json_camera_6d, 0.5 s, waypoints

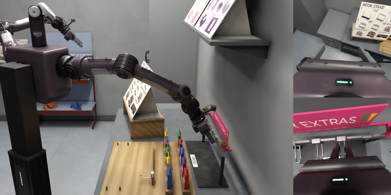R 314 204 1385, 54 80 27, 0 33 -95, 18. L -465 -378 2020, 68 62 39, 23 33 -92, 110. Base. Camera 827, 0 -94 -33
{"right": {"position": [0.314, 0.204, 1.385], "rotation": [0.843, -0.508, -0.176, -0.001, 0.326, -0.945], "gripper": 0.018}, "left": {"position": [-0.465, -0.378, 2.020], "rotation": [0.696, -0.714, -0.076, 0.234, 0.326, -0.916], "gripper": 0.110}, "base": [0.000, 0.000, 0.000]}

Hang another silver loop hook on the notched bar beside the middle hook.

{"right": {"position": [0.315, 0.205, 1.386], "rotation": [0.840, -0.513, -0.177, -0.001, 0.323, -0.946], "gripper": 0.033}, "left": {"position": [-0.464, -0.378, 2.020], "rotation": [0.695, -0.715, -0.075, 0.234, 0.325, -0.916], "gripper": 0.110}, "base": [0.000, 0.000, 0.000]}
